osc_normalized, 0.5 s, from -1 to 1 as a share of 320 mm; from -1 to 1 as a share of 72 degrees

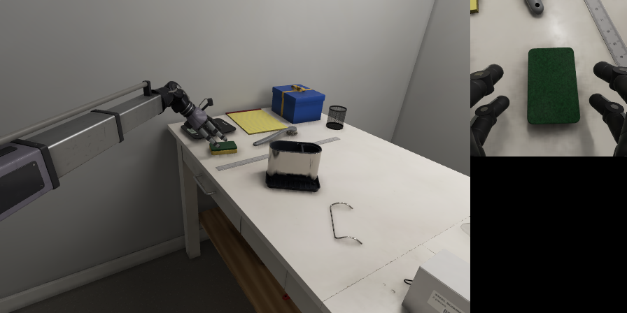R 585 -803 926, -19 -67 -72, -96 27 0, 87, tips 18 -52 147, 18 52 147, -18 52 147, -18 -51 147. Camera -348 -359 1394, 77 -43 -48, -48 -88 2

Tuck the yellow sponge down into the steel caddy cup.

[-0.001, -0.001, -0.096, -0.012, 0.003, 0.000, -0.39, 0.000, 0.000, 0.000, 0.000, 0.000, 0.000, 0.000, 0.000, 0.000, 0.000, 0.000, 0.000]
